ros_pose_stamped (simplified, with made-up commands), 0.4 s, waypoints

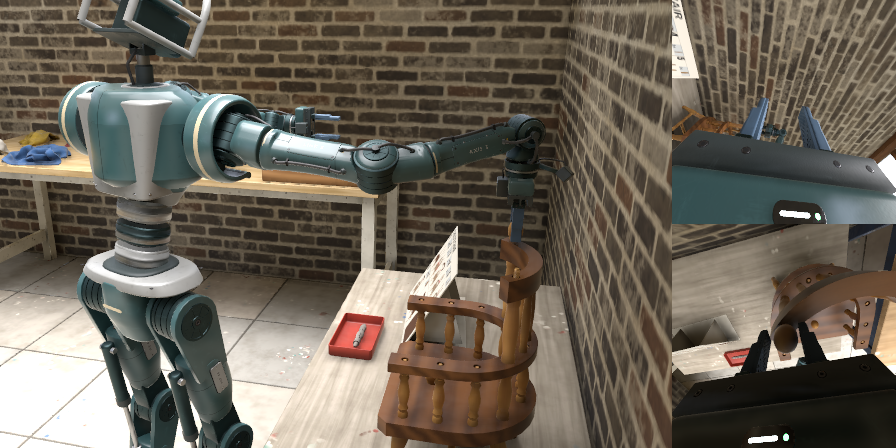R 330 -743 527, 0 0 -100, -93 -37 0, 40. L 659 -71 627, 29 -96 0, 0 0 100, 44. Base. Camera -907 -1137 965, 78 53 -32, 56 -83 0
right_pose: {position: {x: 0.3301, y: -0.7426, z: 0.5275}, orientation: {x: -0.827, y: 0.562, z: -0.001, w: 0.002}}
right_gripper: {position: 0.0398}
left_pose: {position: {x: 0.6591, y: -0.0707, z: 0.6275}, orientation: {x: 0.698, y: 0.105, z: 0.104, w: 0.700}}
left_gripper: {position: 0.0438}
base: {forward: 0.0000, left: 0.0000, turn_left: 0.000}

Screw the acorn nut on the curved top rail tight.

right_pose: {position: {x: 0.3301, y: -0.7426, z: 0.5278}, orientation: {x: -0.827, y: 0.563, z: -0.002, w: 0.002}}
right_gripper: {position: 0.0013}
base: {forward: 0.0001, left: 0.0001, turn_left: 0.000}
